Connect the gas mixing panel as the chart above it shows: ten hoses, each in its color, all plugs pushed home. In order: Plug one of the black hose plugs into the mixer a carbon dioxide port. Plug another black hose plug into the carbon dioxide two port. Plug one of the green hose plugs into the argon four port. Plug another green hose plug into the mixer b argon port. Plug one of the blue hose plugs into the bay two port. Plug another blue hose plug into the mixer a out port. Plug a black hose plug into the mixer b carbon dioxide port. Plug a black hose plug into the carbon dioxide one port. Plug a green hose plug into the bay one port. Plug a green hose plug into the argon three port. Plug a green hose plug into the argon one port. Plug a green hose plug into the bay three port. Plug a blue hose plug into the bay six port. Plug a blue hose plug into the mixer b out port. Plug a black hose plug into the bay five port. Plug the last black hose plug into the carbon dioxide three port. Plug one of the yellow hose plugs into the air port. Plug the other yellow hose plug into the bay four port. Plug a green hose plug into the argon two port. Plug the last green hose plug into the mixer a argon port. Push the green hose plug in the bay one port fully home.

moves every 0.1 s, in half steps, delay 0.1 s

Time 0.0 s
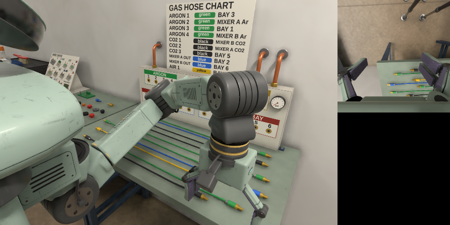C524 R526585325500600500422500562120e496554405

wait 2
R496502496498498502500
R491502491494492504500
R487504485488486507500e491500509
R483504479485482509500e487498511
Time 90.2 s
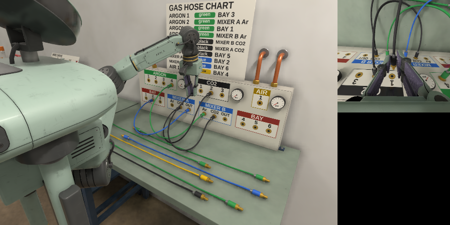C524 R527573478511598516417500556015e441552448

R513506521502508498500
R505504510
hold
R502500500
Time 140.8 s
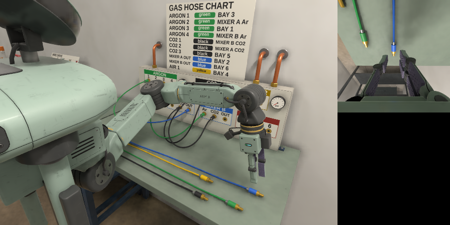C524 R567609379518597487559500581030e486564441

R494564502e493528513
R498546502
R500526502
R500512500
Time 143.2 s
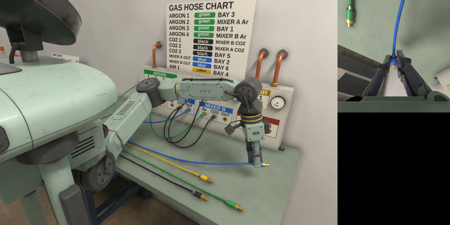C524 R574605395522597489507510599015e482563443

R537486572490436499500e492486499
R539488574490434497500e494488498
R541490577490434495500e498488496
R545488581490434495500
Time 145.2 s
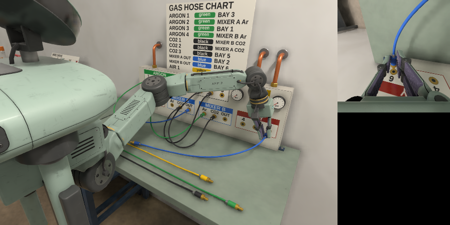C524 R597603433533594503422526557015e487560439

R500498502
R502498506
R505498508
R507500510
R509500509500498500500
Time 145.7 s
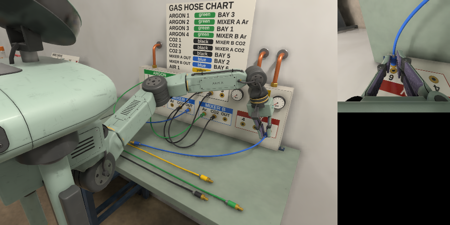C524 R597603434533594503422526557015e488560439

R509500509
R507500510
R507500512
R509500511502500498500
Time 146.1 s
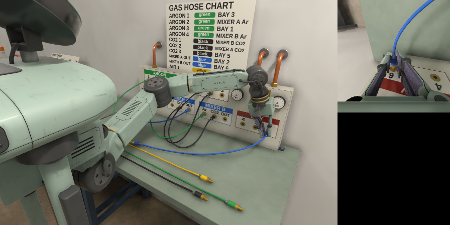C524 R599603436533594503422526557015e489560438

R509500511
R511500513504498498500
R511500513
R511500517
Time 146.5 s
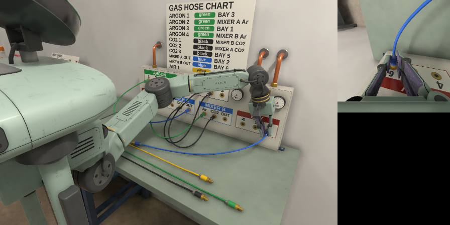C524 R599603437533594503422526557015e490561438

R511500517504500496500
hold
hold
hold
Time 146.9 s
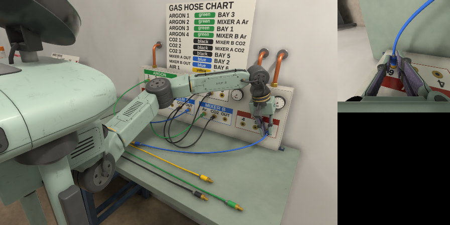C524 R600603438533594504422525557015e491561437

R502500506502498498500
R500498502500500500511
R500498500
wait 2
R496496500
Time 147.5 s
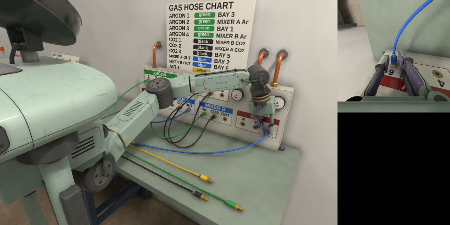C524 R600602438533594504422525557026e491561437

R480474493500496500500
R457448489500492500500e469480512
R425438491502480502500e450488525
R400448501502468506500e430494533
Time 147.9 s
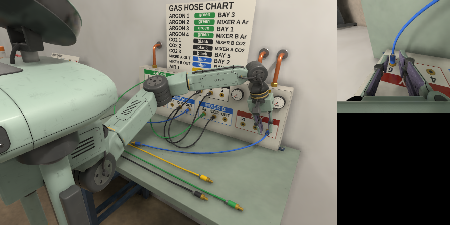C524 R596597437533594505420525555026e488559438

R384460508502458506500e424498535
R377468512501454508504
R377474514501452508500
R375478516501450508500
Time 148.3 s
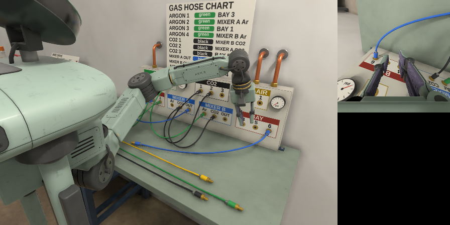C524 R574588438528595515408522532026e472557445

R373478514501448510500e412464504
R375480514499448510500e414464498
R375486514499448510500e415470494
R371492515497448510500e409476492
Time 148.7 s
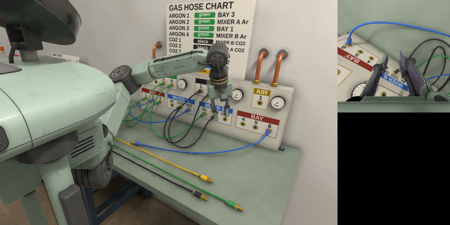C524 R549583441517596523402518498030e454551446

R373500514497450508500
R373506512497448508500
R375516512495448508500
R373524512495448510500e405498482
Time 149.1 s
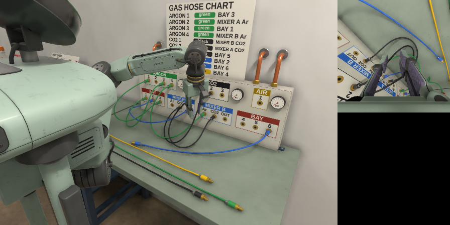C524 R523583444504597526408513464030e435548445

R373530514495450508500e402502476
R373532512495448508500
R375534512492448507500
R377534512492450507500
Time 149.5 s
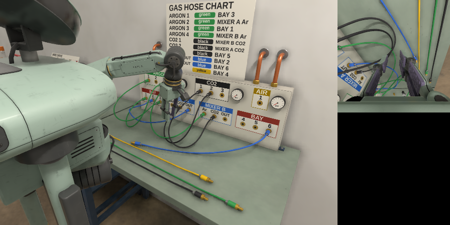C524 R497588446491597522426508433030e415549440

R377534512494450506500
R384532510494454504500e410516450
R404528508494462502500e428502447
R432520506494472502500e451494455
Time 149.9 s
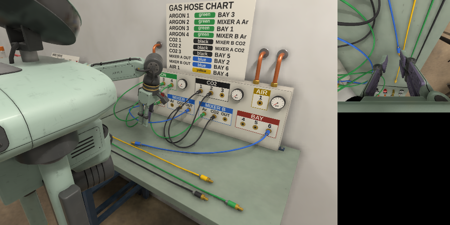C524 R472595448482597513453503412030e395553432

R460512505496482502500e474496474
R478506501498490502500
R490502501
hold
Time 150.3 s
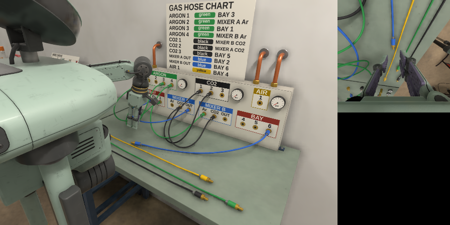C524 R462598449479598508466500406030e388553425

hold
R506526502500500500494
R514552501
R518574501
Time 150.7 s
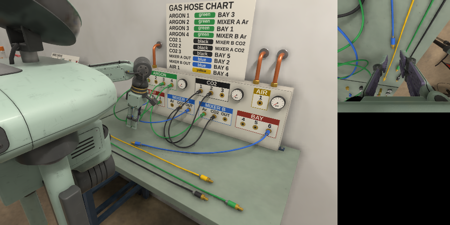C524 R462600449479597508466500406029e388553426

R518578501500498500500
R514576499
R508564499
R502544500
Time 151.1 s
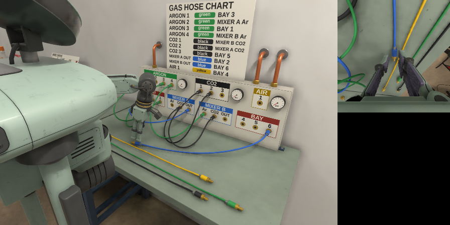C524 R466615450478597507467499406024e390559431

R502528500
hold
R500504500
R500502502500500500476
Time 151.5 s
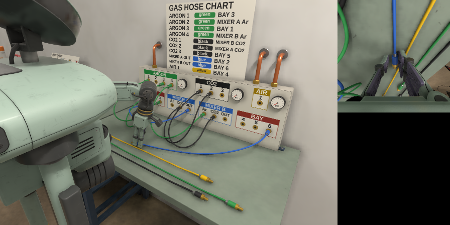C524 R466622450479597507467500406024e390562432

hold
hold
hold
hold
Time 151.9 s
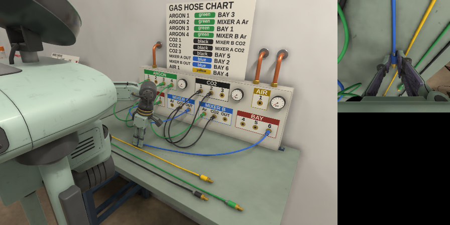C524 R466622450479597507467499406015e390562432

hold
hold
hold
hold
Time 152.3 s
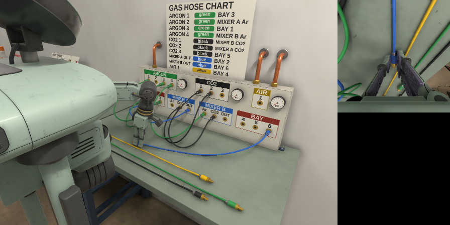C524 R466622450479597507467499406015e390562432

hold
R502466498502508500500e501480492
R508430493502518500500e505466490
R527402482502534500500e520458497
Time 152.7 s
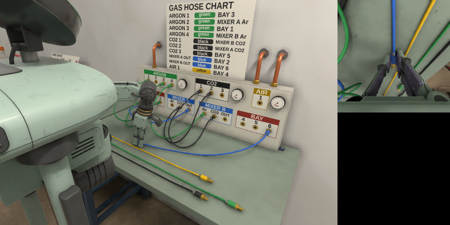C524 R466620450479597508465500406015e390561432

R548400471500548500500
R565402460502560500500
R573408453502566500500
R581420455502568498500
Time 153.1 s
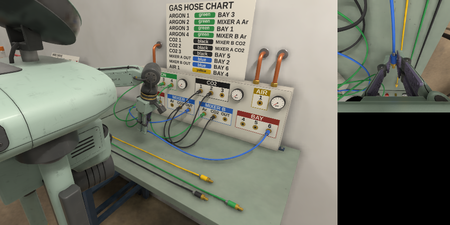C524 R475600444483597515438502421015e396553433

R590428464502568498500
R600438473502568498500
R607450485502568496500e588490532
R618464498500568496500e592500532
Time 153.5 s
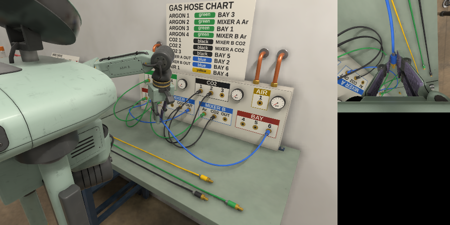C524 R493585436493597523409503459015e411549439

R623474510500566496500e594506530
R624488520502564494500
R624498528502562494500
R623512538500558494500
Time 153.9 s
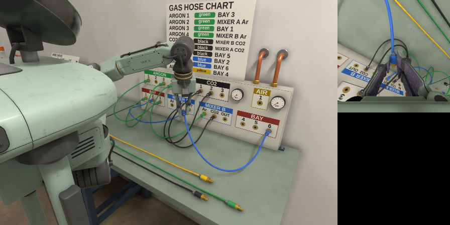C524 R514579437504597523400505499015e431550445

R619528546500552496500e579536519
R604546555502544496500e565540516
R594560562502538496500e557548516
R580572565500530496500e547552515
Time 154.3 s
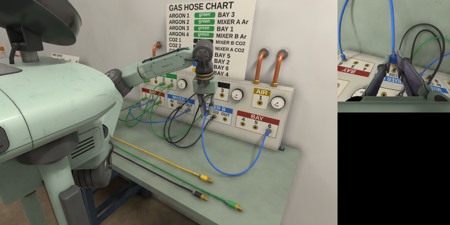C524 R539582445515597518408507537015e448557449

R568580566500524498500e541554513
R550570555502516498500e529546510
R535554542502512498500e520534507
R520534527e510518503
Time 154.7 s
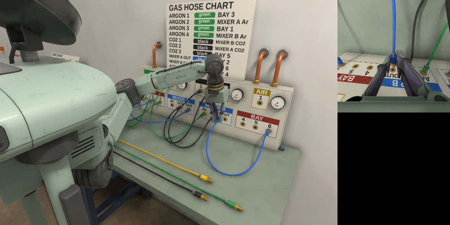C524 R555598459519597514418508556015e457567452

R511518515
hold
R500502502500502500500
hold
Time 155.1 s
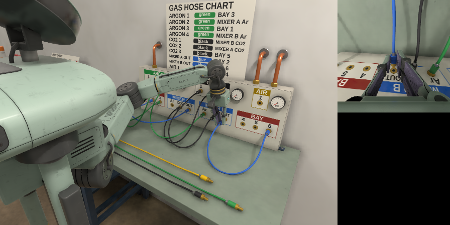C524 R558603462520597514419509559015e459569452

R498500502500500500500
hold
R500500500
R502500502
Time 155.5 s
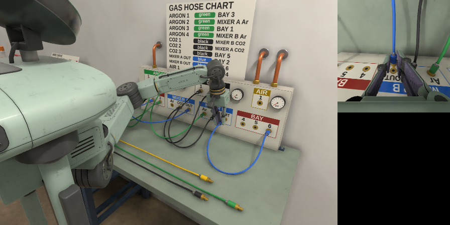C524 R558603463521597514420508559015e459570452

R504500506498500502500
R507498508496500502500
R507498508
R507498510
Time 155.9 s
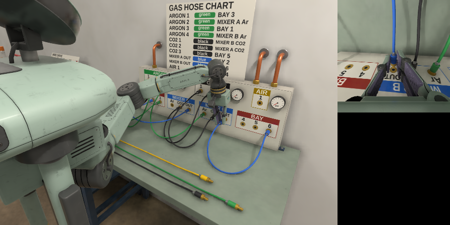C524 R559603464520597513420508559015e460570452

R507500510
R509500509
R509500509
R507500510502500500500
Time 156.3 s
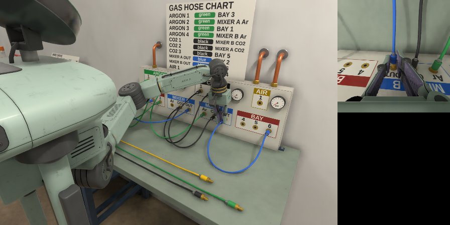C524 R560603466519597512420509559015e462570452

R507500512
R507500512
R509500513502498498500
hold
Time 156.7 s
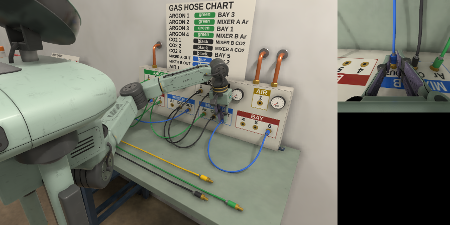C524 R561602467519597512420508559015e464570452

hold
hold
R502500504502500498500
R500500500500500500511
hold
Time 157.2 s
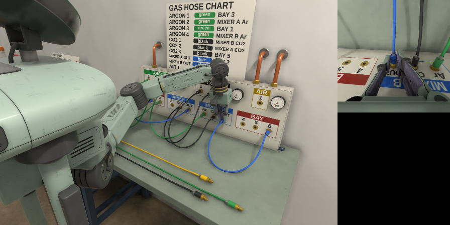C524 R561602467519597512420508559015e464570451

hold
hold
R498498498
R496490496
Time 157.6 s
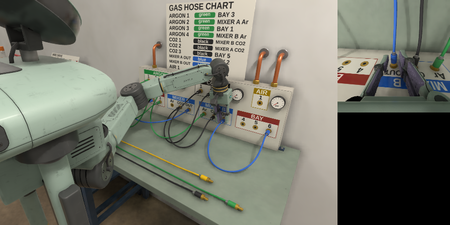C524 R561602467519597512420508559026e464570451

R491482493
R493486492
hold
hold
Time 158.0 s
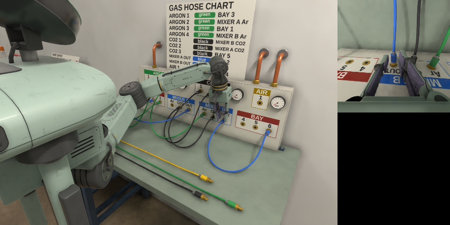C524 R560600466519597512419508559026e463569451

hold
R500500500
hold
R500502500
R500510500504498498500e490498501
R500518500508498495500
R500518500508500495500
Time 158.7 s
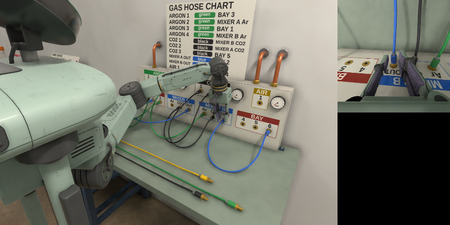C524 R560601466520597514419508558026e463569451

R502512502
hold
hold
hold
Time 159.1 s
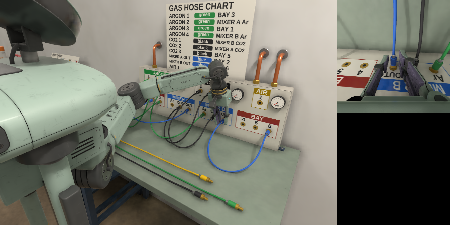C524 R561604466521596516419508559026e461570452

R500500498500500500474
hold
R500500500
hold
hold
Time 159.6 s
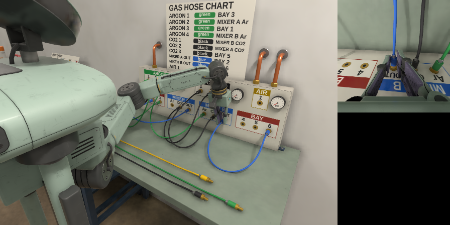C524 R561604466521596516419508559015e461570452

hold
hold
hold
hold
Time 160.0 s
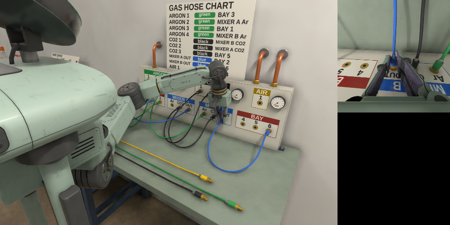C524 R561604466521596516419508559015e461570452

hold
R500498502
R502498504496498502500
R504498506
R507498510
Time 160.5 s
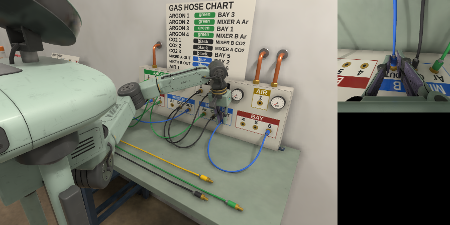C524 R561603466520597515419508559015e462570452

R509500513502500498500
R511500517
R511500517504500496500
R509500515
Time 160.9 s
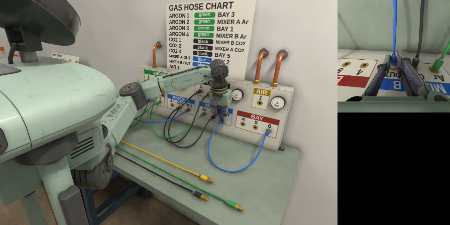C524 R561603466519597513419508558015e463570451

R507500512
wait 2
R505500508502500498500
R500498504500500498511
R500498502
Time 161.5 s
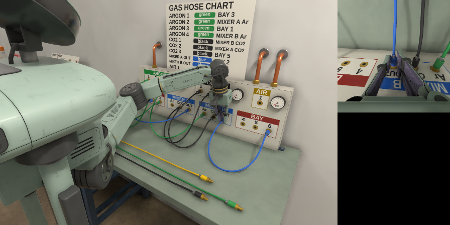C524 R561603467520597513419508558015e463570452

hold
hold
R498496496
R487476485500502502500
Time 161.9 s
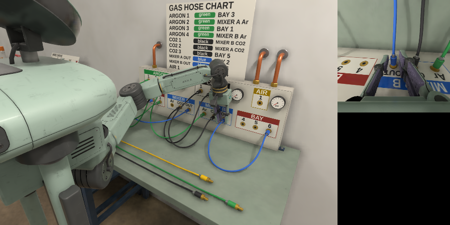C524 R561603467520597513419509558026e463570452

R476452466500508502500e482474497
R464450434502524500500e466474500
R456466407502540502500e458486503
R455484391502550502500e460498505
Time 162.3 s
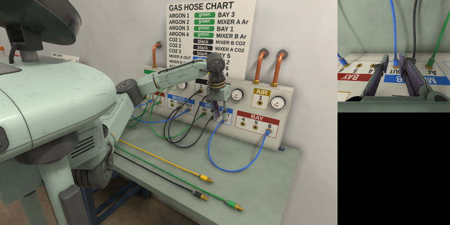C524 R556595457521597512426508567026e459566452

R456496385500556504504e468508506
R456504383500558504500e476516508
R456508383500560504500e484520507
R456510383500560502500e492518505
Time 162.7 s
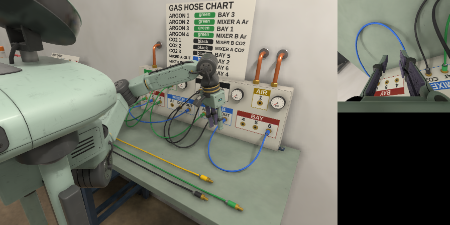C524 R547594434523597506457505590030e452567453

R458510383500558502500
R456510381502560502500
R456508381502560502500
R456508383502560502500e526512500
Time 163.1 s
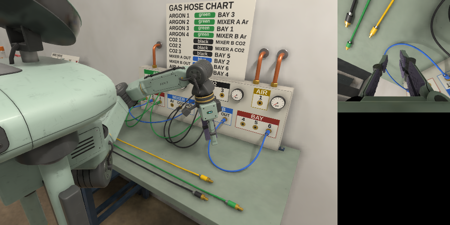C524 R538596410524597499497502600030e451571454

R458508383500560502500e534506498
R458510383500560500500e542506495
R461508388500556500500
R466508410500546500500
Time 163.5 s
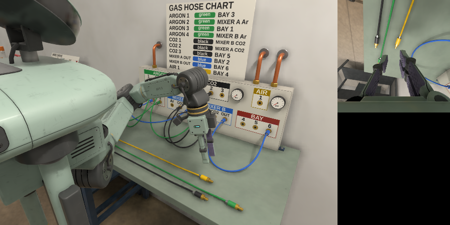C524 R529597387522597491538500593030e457572453

R476504433500534500500
R485502459498522502500
R495500478498512502500
R497500490
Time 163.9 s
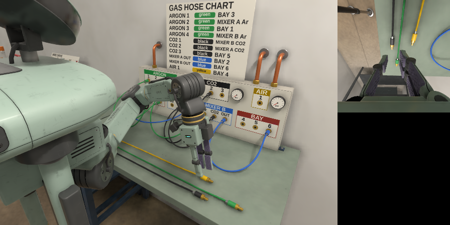C524 R525598375519597488556500583030e465572452

hold
hold
hold
R496526502500500500496
R490554507
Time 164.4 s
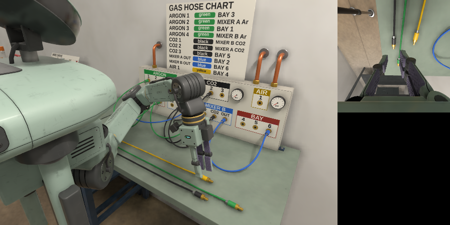C524 R524598374519597487557500582030e466573451

R486576507500502500500e475546514
R486578507
R490576505
R494564504500502500500
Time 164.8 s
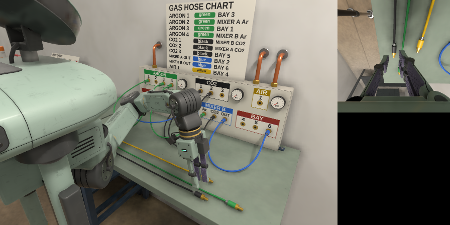C524 R522611375518597487558500581026e462581454

R496546502
R498528502
R500512500
hold
